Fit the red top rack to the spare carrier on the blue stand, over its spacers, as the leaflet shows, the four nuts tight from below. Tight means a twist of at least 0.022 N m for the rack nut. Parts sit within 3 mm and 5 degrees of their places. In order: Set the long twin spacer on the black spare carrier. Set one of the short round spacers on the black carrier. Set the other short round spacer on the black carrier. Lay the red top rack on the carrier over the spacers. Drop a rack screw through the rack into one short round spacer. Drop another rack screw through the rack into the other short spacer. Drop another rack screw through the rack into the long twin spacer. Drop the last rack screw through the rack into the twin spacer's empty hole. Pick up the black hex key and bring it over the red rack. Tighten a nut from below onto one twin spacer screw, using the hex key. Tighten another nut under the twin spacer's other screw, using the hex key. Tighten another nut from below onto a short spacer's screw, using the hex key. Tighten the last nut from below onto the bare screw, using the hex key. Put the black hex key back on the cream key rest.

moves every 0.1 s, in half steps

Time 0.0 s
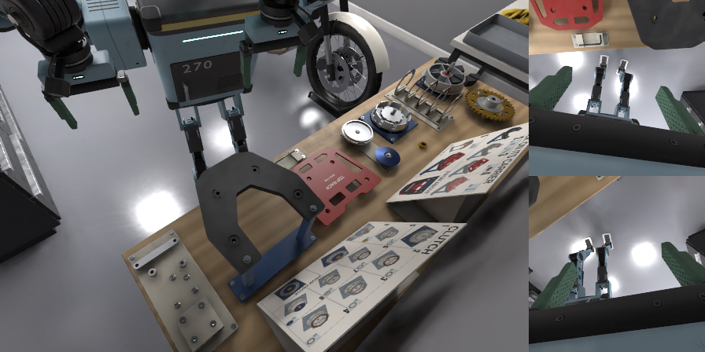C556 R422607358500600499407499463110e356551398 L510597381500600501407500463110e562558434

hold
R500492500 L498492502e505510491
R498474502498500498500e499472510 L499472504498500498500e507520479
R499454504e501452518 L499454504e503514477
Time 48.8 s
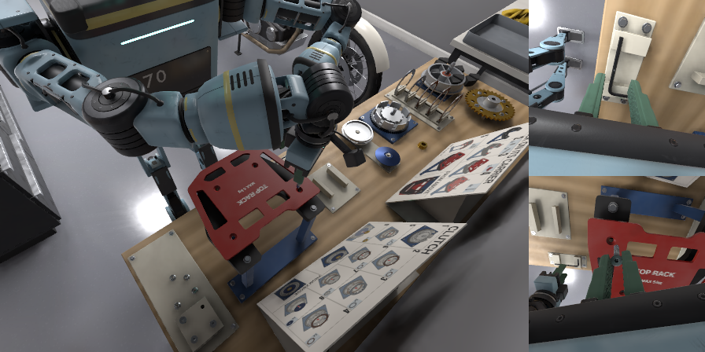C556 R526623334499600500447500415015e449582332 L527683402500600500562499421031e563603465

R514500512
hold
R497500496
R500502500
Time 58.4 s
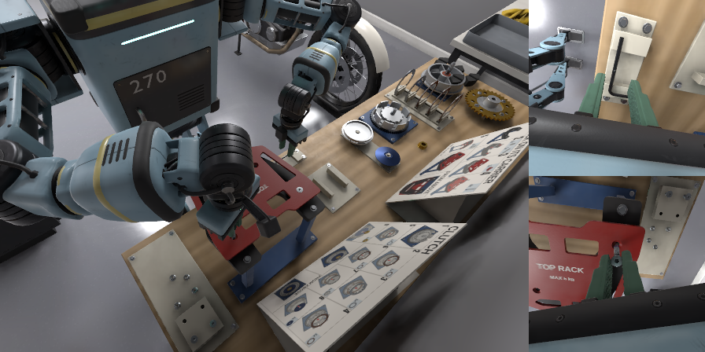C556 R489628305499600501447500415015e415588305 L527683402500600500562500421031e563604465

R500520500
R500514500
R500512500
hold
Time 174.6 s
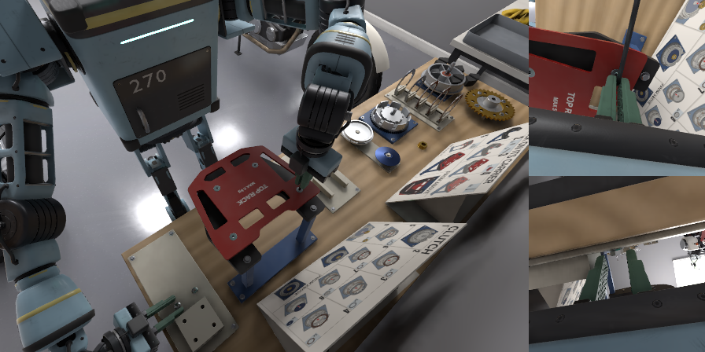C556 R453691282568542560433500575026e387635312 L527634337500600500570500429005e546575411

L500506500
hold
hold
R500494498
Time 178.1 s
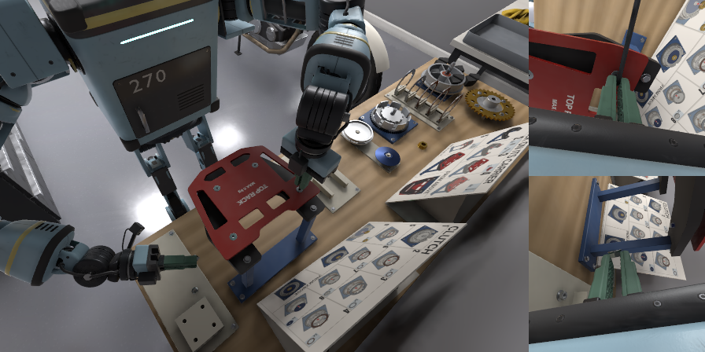C556 R466670303599515505515401497011e345629318 L527634337500600500573500432005e546575411

R517476534583540484500 L498500498502520500500e495494497
R517476532580538478500
R519476536583534472500 L502500498500486502500
R522478541580530468500 L502500500498478502500
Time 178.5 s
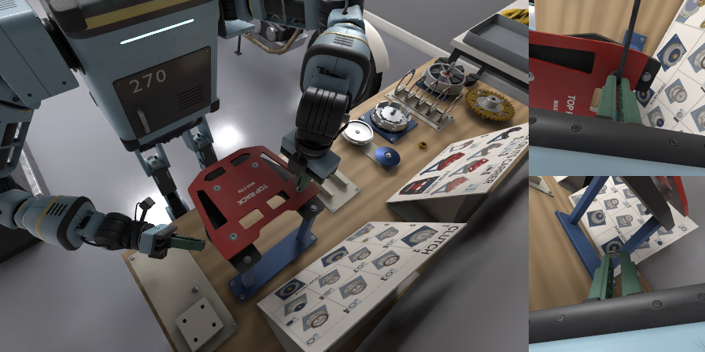C556 R470665311598503483491423437011e343650339 L527634337500600501571500430005e546574411

R529478548574522467500 L502500502498512500500
R539480557562512467500 L502500502500522498500
R552482569547500465500 L500502502500488500500
R559486576537490464500 L498502502500478500500
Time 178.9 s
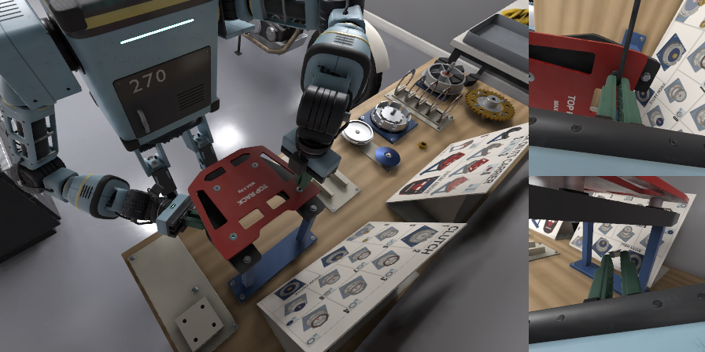C556 R479661325595490472470466411011e353666364 L527634337500600500571500429005e546575411

R564486580533486465500 L498502500502512500500
R565488573530488467500 L498502500502528500500
R569490559524494472500 L500500500500504500500
R576490538517500477500 L502500500500486500500
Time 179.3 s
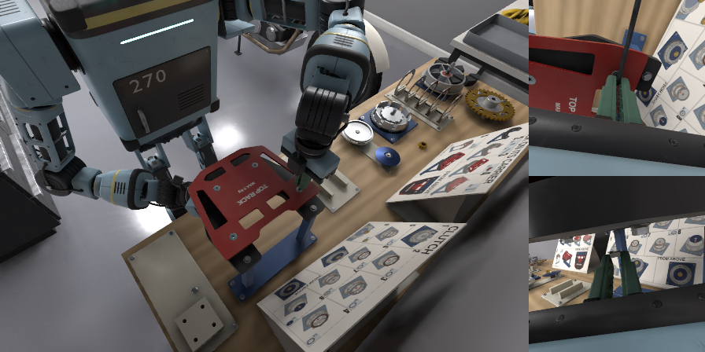C556 R494658340593472475472495404011e367670365 L527635337500600500567500426005e546575411

R583494512508510487500 L502502500
R586496494501516496500 L500504500
R589496487500518498500
R573498489500516498500e586496522 L500502500
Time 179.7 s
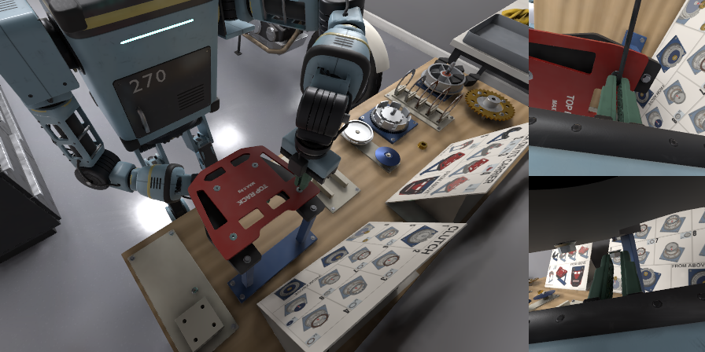C556 R513657340587466465463500407011e389672372 L527635337500600500570500428005e546575411

R536500495e542496508
hold
R498500498
hold
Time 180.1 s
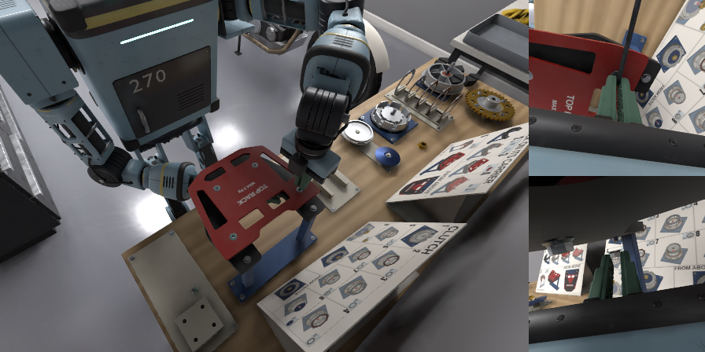C556 R517657340586466462459500409011e395672374 L527635337500600500570500428005e546575411

hold
R519498491497500496500 L500502500500472502500e498494500
R536496485495498495500 L500502500500450502500
R544494482495498493500 L500502500500466500500
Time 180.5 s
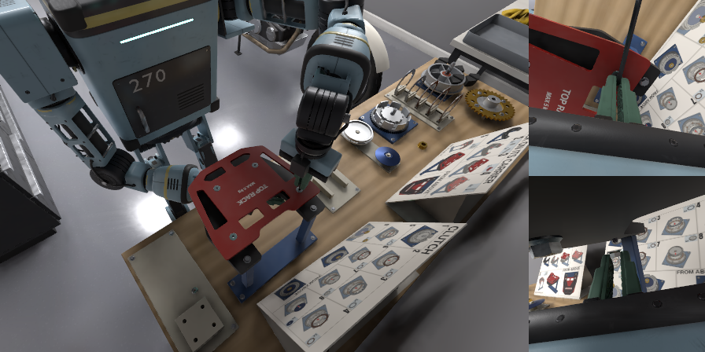C556 R521656338585463463460500408011e399670369 L527635337500600500582500443005e546574411

R540496482495498495500 L500502500500488500500
R529492488497498496500 L500502500500498500500
R515492494498500498500
R506492499
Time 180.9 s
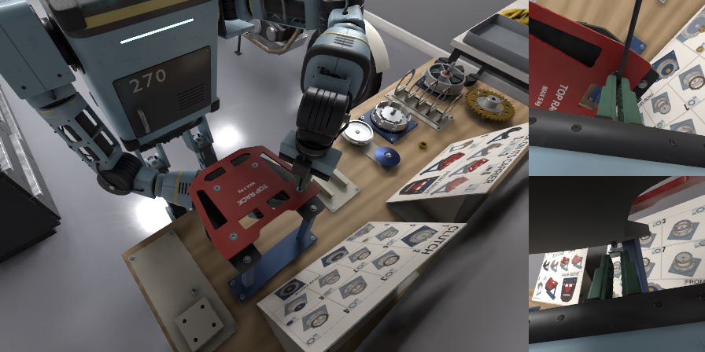C556 R528655335584459465460498408011e406667365 L527635337500600500585500448005e546574411

R500492500500500500500
R498494500
R500492498
hold
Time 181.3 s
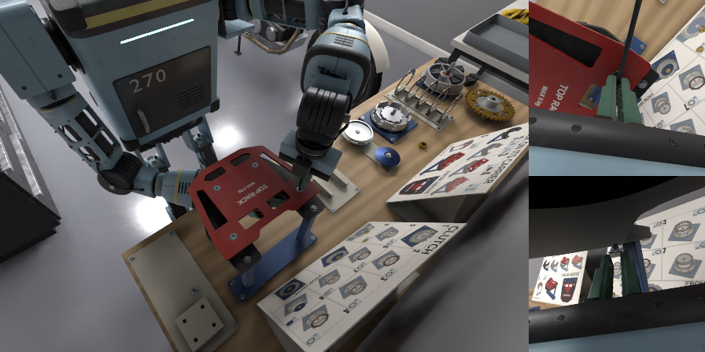C556 R528654335584460465461498408011e406668365 L527635337500600500585500448005e546574411

hold
hold
R500498500 L500504500500548500500
R502500500500500500500 L500502500500594500500
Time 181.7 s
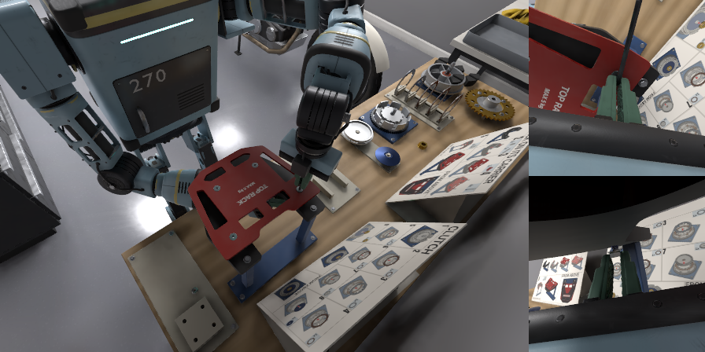C556 R528654335584459464460498408011e406668365 L527634337500600500577500436005e546575411

R502500500 L500504500500610498500e502508500
L500504500500610498500
L498502500500610500500
L500500500500612500500e502506500
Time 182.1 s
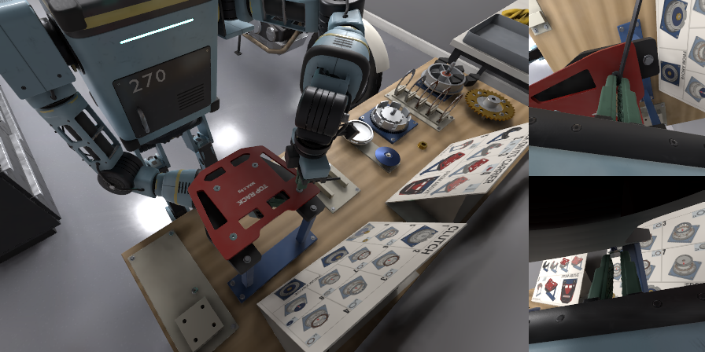C556 R528653335584459464460499408011e406668365 L527635337500600500504500400005e546577411

L500500500500610500500
L498500500500608500500
L500500500500610500500e500506500
L500500500500610500500
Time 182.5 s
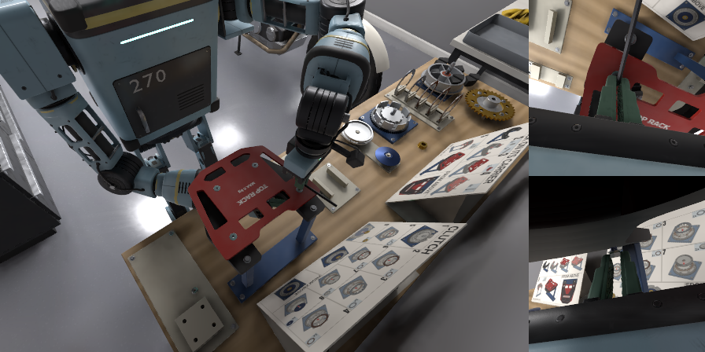C556 R528653335584459464460499408011e406668365 L527635337500600500428500430005e547578411

L500500500500610498500
L500500500500608498500e502504500
L500500502500608500500
L500500502500610500500
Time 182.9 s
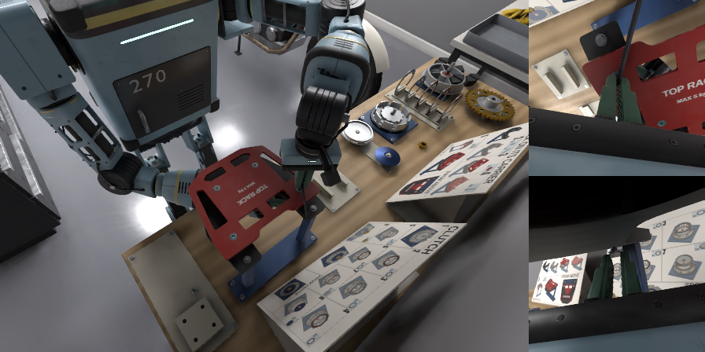C556 R528653335584459464460499408011e406668365 L527635337500600500400500506005e547580411

L500500502502610498500e500502500
L500500502502610498500
L500500502502610500500
L502500502500610500500e500502500
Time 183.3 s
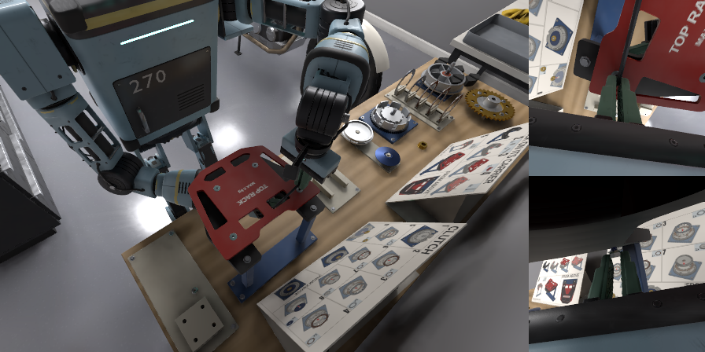C556 R528653335584459464460499408011e406668365 L527635337500600500438500579005e547581411

L502500500500610500500
L500500500500610498500
L500500500500610498500e500502500
L500500500500608500500
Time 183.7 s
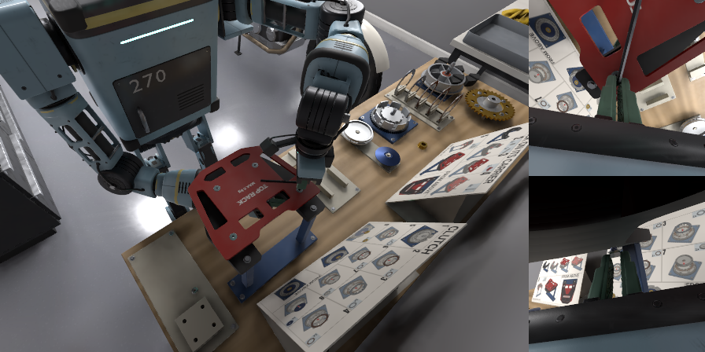C556 R528653335584459464460499408011e406668365 L527635337500600500517500598005e547582411

L502500500500608500500
L500500500500610498500e500502500
L500500500500610498500
L500500500500610500500
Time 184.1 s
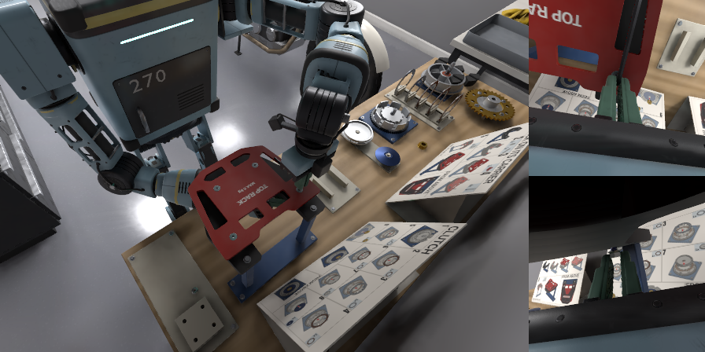C556 R528653335584459464460499408011e406668365 L527635337500600500584500554005e547583411

L500500500500610500500e500502500
R500502500 L500500500500602500500
L500500500500562500500
L500500500500522500500
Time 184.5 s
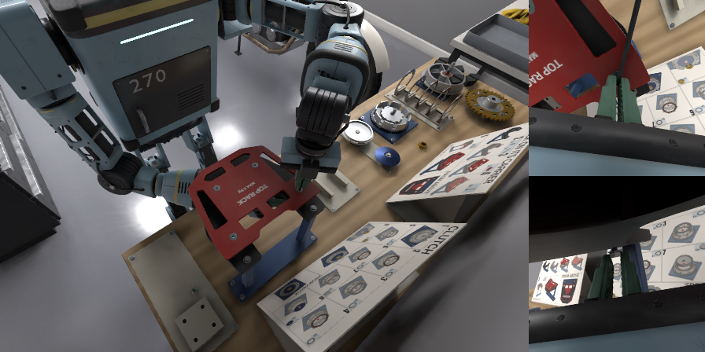C556 R528653335584459464461499408011e406668365 L527635337500600500599500488005e547583411

hold
hold
R500502500500500500510 L500500500500450502500
R500502500500500500507 L502500500500400502500e500494502
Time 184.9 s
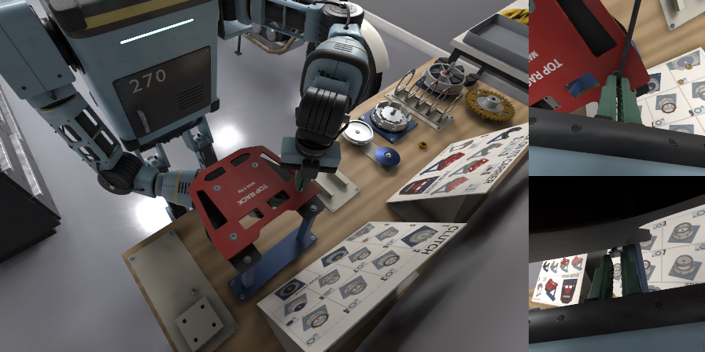C556 R528653335584459464461499408015e406668365 L527635337500600500600500501005e547584411

L502500502500388500500
L500500502500390500500
L500502500500390500500e500494500
L500500500502388500500
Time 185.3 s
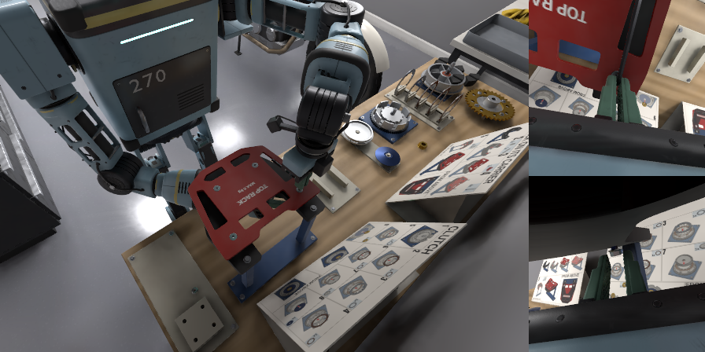C556 R528654335584459464461499408018e406668365 L527635337500600500565500576005e547582411

L500500502502388502500
L500500502500388502500e500494502
L500500502500390500500
L500500502500390500500
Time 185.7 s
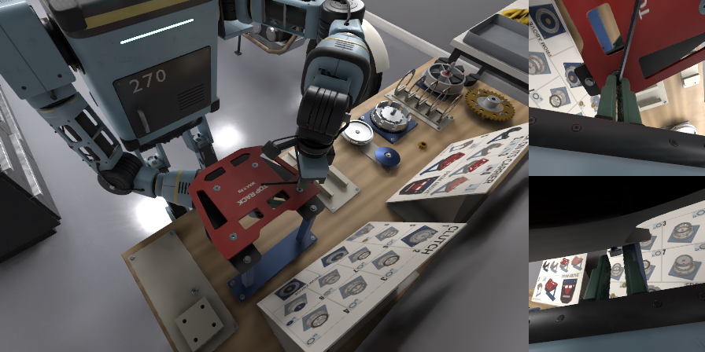C556 R528653335584459464460499408018e406667365 L527634337500600500485500599005e547581411

L500502500500390502500e500496500
L500502500502388502500
L498502500502388500500
L498500500500390500500e500492500
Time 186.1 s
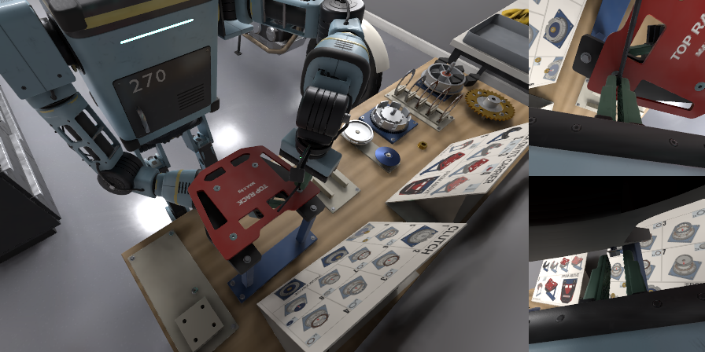C556 R528654335584459464460499408018e406668365 L527635337500600500416500554005e547581411

L500500502500388502500
L500500502500384502500
L500500500500384500500e498492500
L500500500500384500500
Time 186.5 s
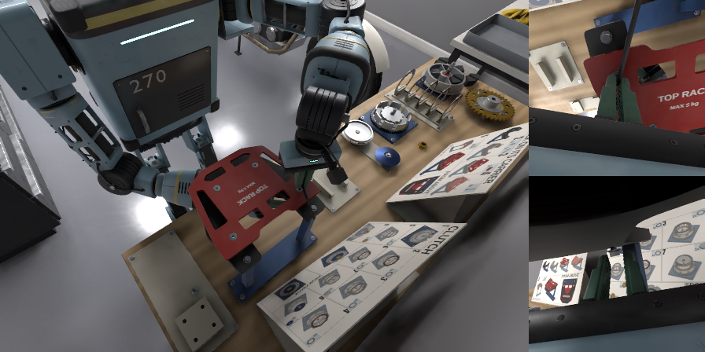C556 R528654335584459464460499408018e406668365 L527635337500600500405500470005e547579411

L498500500500384502500e498490500
L500502500500384502500
L500500500500384502500
L500500500500382500500e498490500
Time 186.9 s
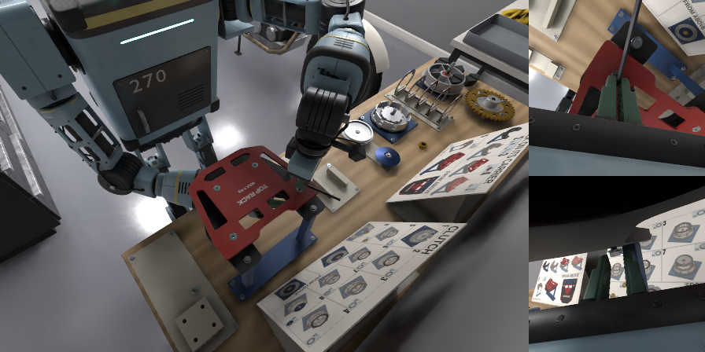C556 R528654335584459464461499408018e406668365 L527635337500600500463500407005e547578411

L500500500500384500500
L500500500500384500500
L500500500500404502500e500492500
L500500500500452500500
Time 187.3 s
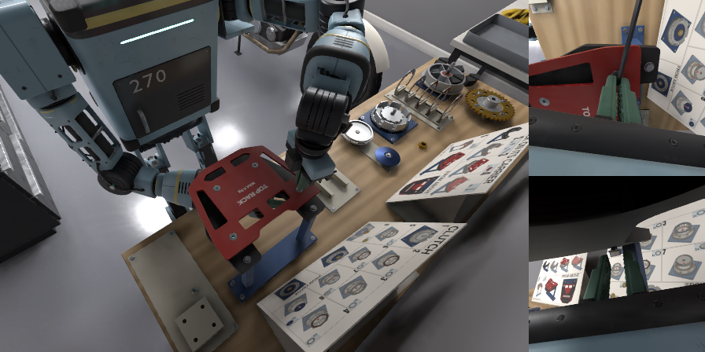C556 R528654335584459464461499408018e406668365 L527635337500600500544501410005e546576411

L500500500500488500500
hold
hold
R500500500500500500482 L500500500500550500500
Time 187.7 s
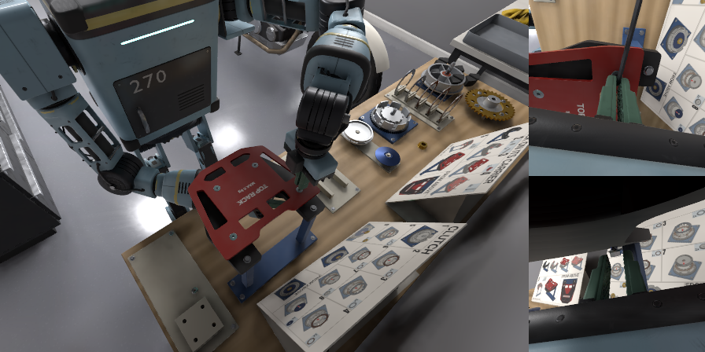C556 R528654335584459464460499408018e406668365 L527635337500600500548500412005e546575411

L500500500500598500500
L500502500500614500500e500506502
L500500500500616498500
L500500500500618498500
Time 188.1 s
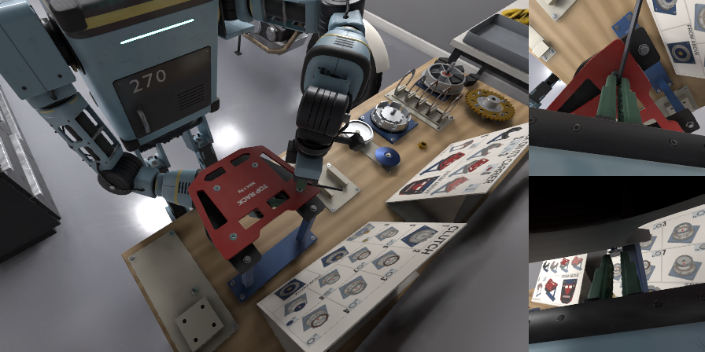C556 R528653335584459464460499408011e406668365 L527634337500600500470500405005e546577411

L500502502500616500500e502508502
L500500502500616500500
L500500502500616498500
L500502500500618498500e502506500
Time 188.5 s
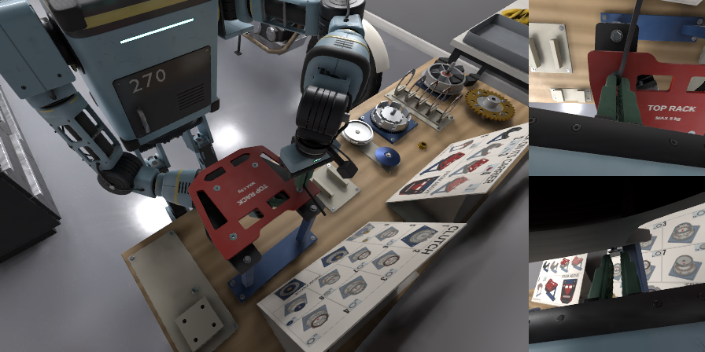C556 R528653335584459464460499408011e406667365 L527635337500600500407500464005e547579411

L500500500502616500500
L500500502502614500500
L500500502500612498500e500502502
L500500502500612498500
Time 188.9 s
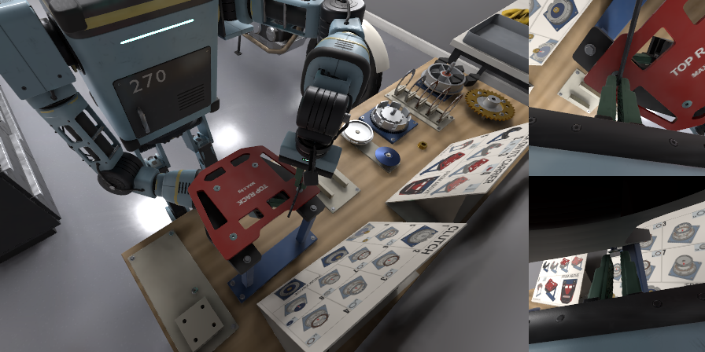C556 R528653335584459465460499408011e406668365 L527635337500600500412500548005e547580411

L500500502502612500500
L500502500502612500500e502504498
L500500500500612498500
L500500502500612498500
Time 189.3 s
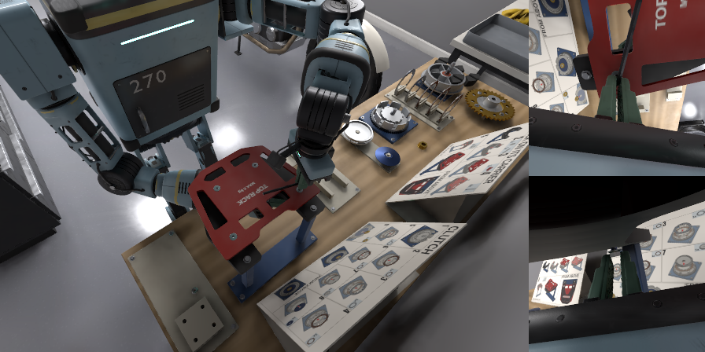C556 R528653335584459464460499408011e406668365 L527635337500600500479500598005e547582411

L502500500500610500500e498502500
L500500500502610500500
L500500500500612498500
R500502500 L500502500500612498500e502502500
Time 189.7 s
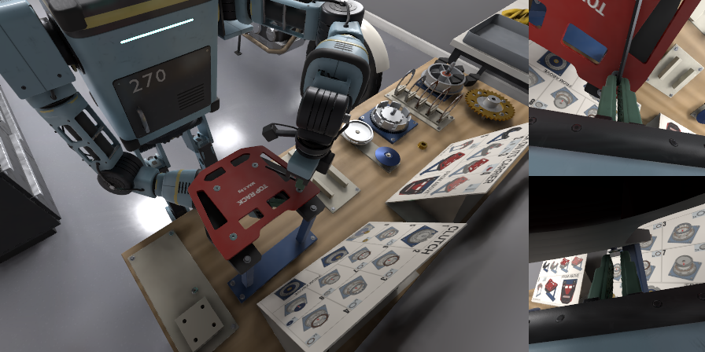C556 R528653335584459464460499408011e406667365 L527635337500600500559500581005e547583411

L500500500500612500500
L500500500500612500500
L500500500500614500500e500502500
L500500500500594500500
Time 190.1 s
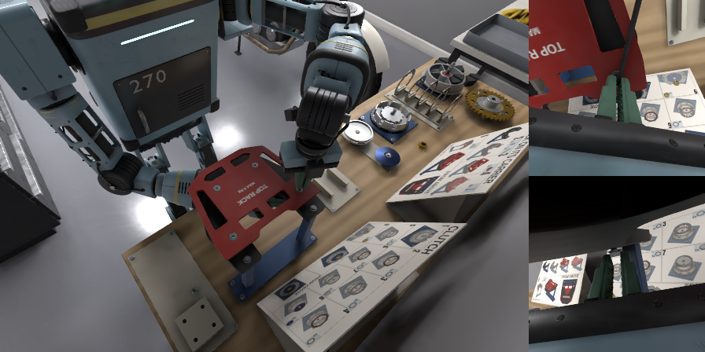C556 R528653335584459464460499408011e406668365 L527635337500600500600500507005e547583411

L500500500500546500500
L500500500500512500500
hold
hold
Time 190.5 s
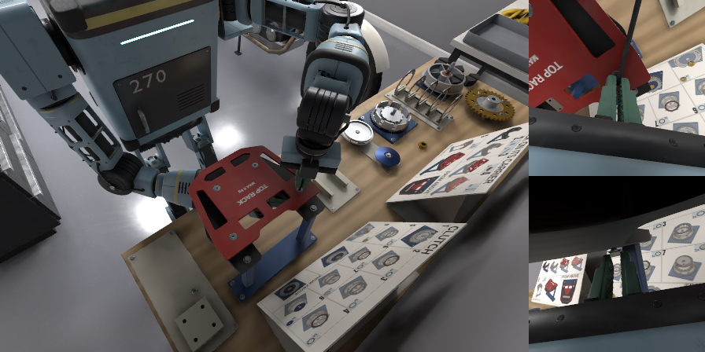C556 R528653335584459464460499408011e406668365 L527635337500600500599500487005e547583411

R500500502500500502510 L500500500500452500500
R500500502500500502507 L500500502500402500500e500494500
L500500502500386500500
L500500502500388502500
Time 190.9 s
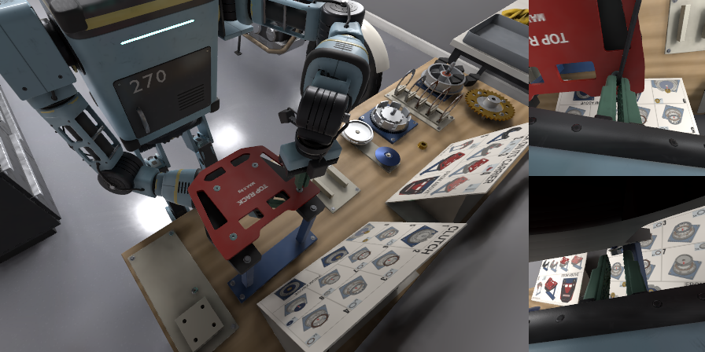C556 R528653335584460464460498408018e406668365 L527635337500600500590500544005e547583411

L500500500500390502500e498494500
L500500500500390502500
R500500500 L500500502502388500500
L500502502502388502500e500496500
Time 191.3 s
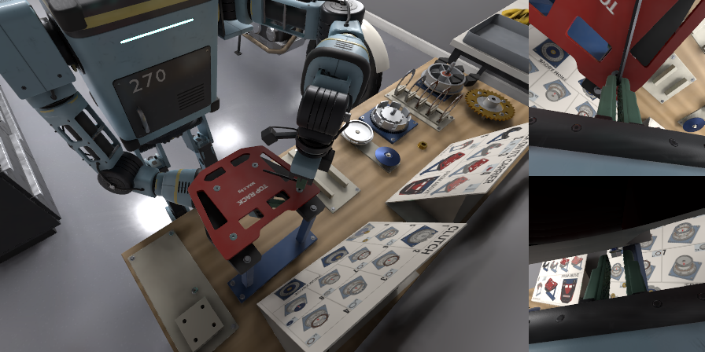C556 R528653335584460464460498408018e406668365 L527634337500600500527500596005e547582411

L500502502500390502500
L500502502500390500500
L500502502502388500500e500494500
L500502502502388502500
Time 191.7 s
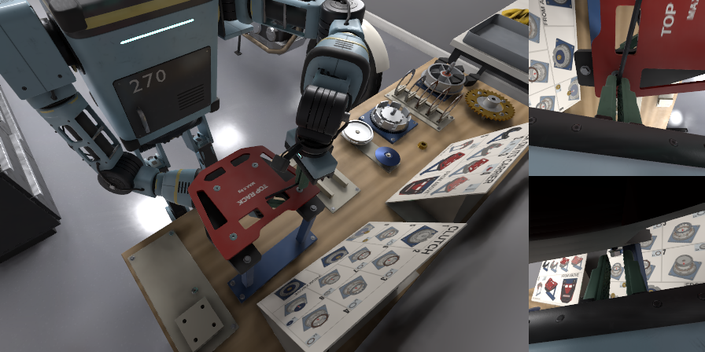C556 R528653335584460464460498408018e406668365 L527634337500600500445500584005e547581411

L500502500500390502500
L500502500500388502500e498492500
L500502500500386502500
L500502500502386500500
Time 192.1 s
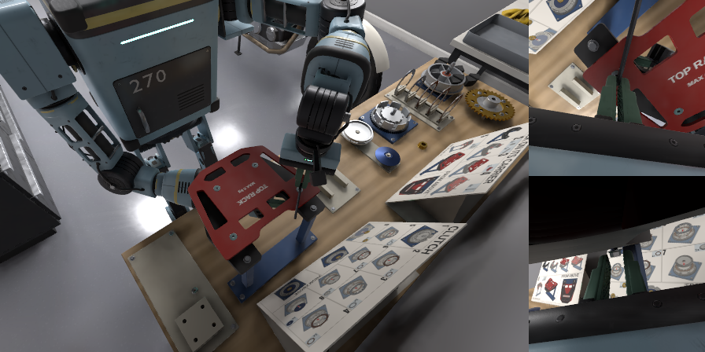C556 R528653335584460464460498408018e406668365 L527634337500600500401500513005e547580411

L500502500502386500500e498494498
L500500500500384500500
L500500500500382502500e500492502
L500500500500382502500
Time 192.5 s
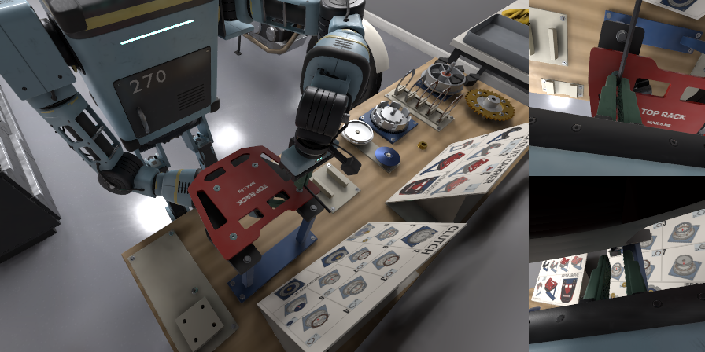C556 R528653335584460464460498408018e406668365 L527635337500600500427500432005e547578411

L500500500500384500500
L500500500500384500500e498490502
L500500500500384500500
L500500500500384500500
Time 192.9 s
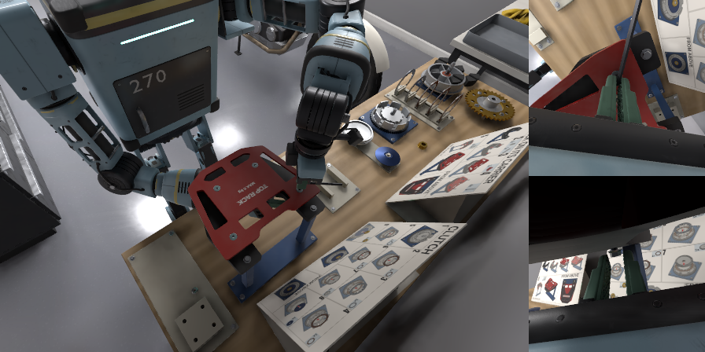C556 R528653335584460464460498408018e406668365 L527635337500600500507500400005e546577411

L500502500498406500500e501492504
L500500500500452500500
hold
hold
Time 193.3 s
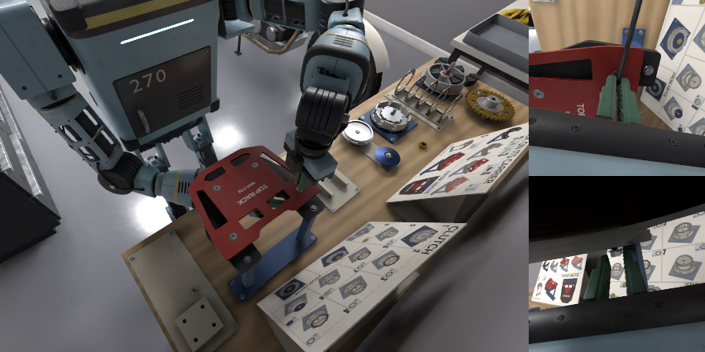C556 R528653335584460464460498408018e406668365 L527635337500600500548500413005e546576411

hold
R500500500500500500482 L500500500498550500500
L500500500500598500500
L500502500500614500500e502506500
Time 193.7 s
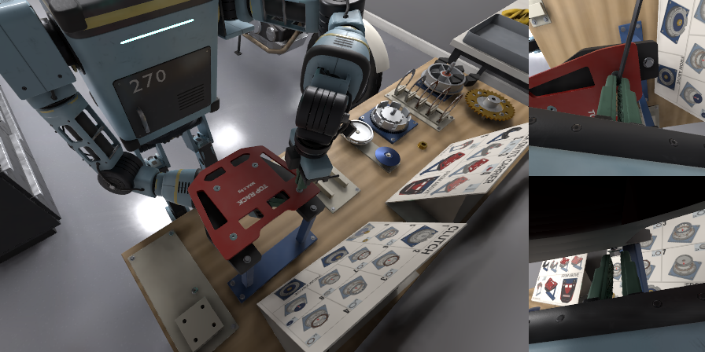C556 R528653335584460464460498408012e406668365 L527635337500600500513500401005e546577411

L500500500500614500500
L500500502500616500500
L500500502500616498500e500506500
L500500500500616498500
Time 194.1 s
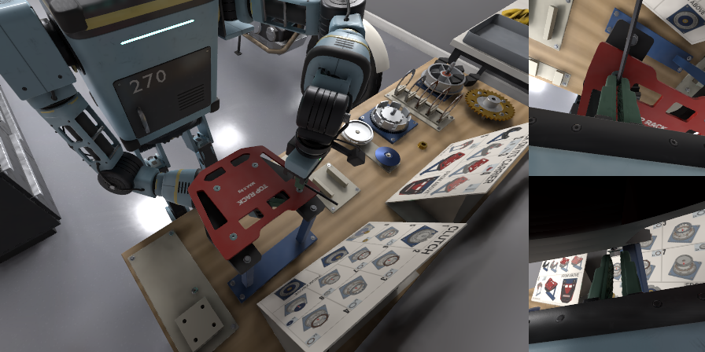C556 R528653335584460464460498408011e406668365 L527635337500600500432500427005e547578411

R500500500 L500500500502616498500
L500504502502616500500e502506500
L500500502500616500500
L500500502500614500500
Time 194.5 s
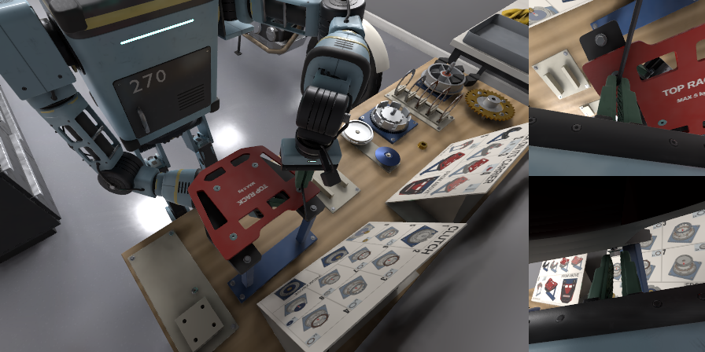C556 R528653335584460464460498408011e406668365 L527635337500600500400500507005e547580411

L500500502500612498500e500502500
L500500500500612498500
L500500500502612498500
L500502500502610500500e500504498
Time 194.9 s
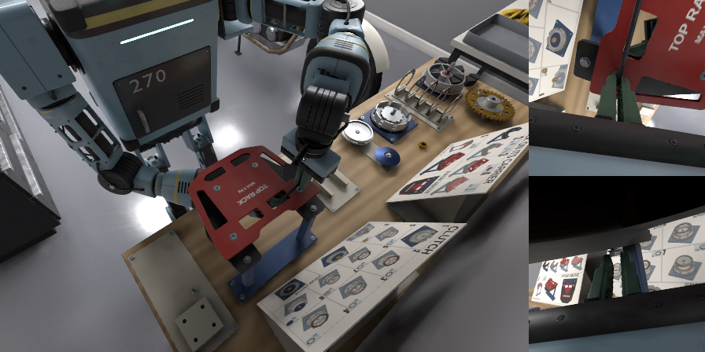C556 R528653335584460464460498408011e406668365 L527635337500600500440500580005e547581411

R500500500 L500500502500610500500
L500500502500612500500
L502500500500612498500e500502500
L502502500500612498500
